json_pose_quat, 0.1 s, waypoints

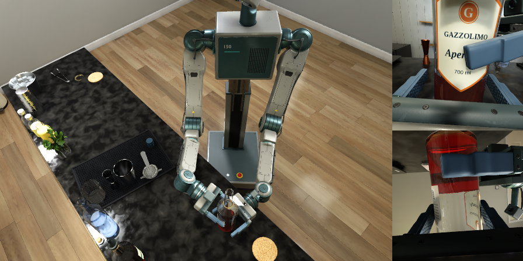R 823 -83 162, 51 82 -27, -84 54 1, 76. L 833 -95 103, 64 -77 0, -77 -64 -1, 106. Camera 1189 -121 1168, -60 -9 -79, -6 100 -6
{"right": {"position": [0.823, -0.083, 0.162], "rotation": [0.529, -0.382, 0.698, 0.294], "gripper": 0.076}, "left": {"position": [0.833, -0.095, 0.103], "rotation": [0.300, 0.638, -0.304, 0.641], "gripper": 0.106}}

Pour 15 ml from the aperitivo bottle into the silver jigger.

{"right": {"position": [0.821, -0.083, 0.166], "rotation": [0.533, -0.383, 0.696, 0.292], "gripper": 0.066}, "left": {"position": [0.830, -0.095, 0.102], "rotation": [0.300, 0.640, -0.305, 0.639], "gripper": 0.110}}
